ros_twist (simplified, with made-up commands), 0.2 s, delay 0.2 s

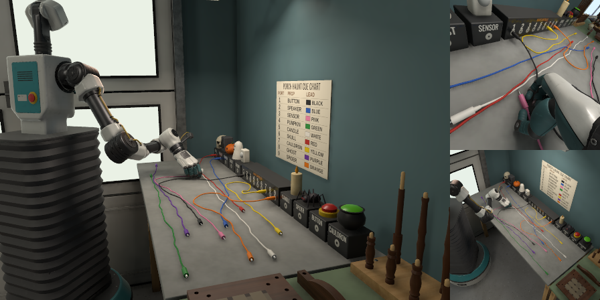R 303 -524 -5, 22 -11 -97, -45 -89 0, 12, tips 18 27 106, 18 64 107, 7 44 71, -10 40 62, -22 40 57. Base. Camera -1053 -1220 419, 91 37 -19, 37 -93 -2

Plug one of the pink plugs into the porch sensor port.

twist: {linear: {x: 0.000, y: 0.000, z: 0.000}, angular: {x: 0.00, y: 0.00, z: 0.00}}
gripper: {position: 0.000}
thumb: {thumb_x: 0.001, thumb_y: 0.013, thumb_z: -0.005}
index: {index_x: 0.003, index_y: -0.009, index_z: -0.001}
middle: {middle_x: 0.000, middle_y: 0.000, middle_z: -0.006}
ring: {ring_x: 0.000, ring_y: -0.006, ring_z: -0.003}
little: {little_x: 0.001, little_y: -0.002, little_z: -0.006}
cmd_vel: {linear: {x: 0.000, y: 0.000}, angular: {z: 0.00}}
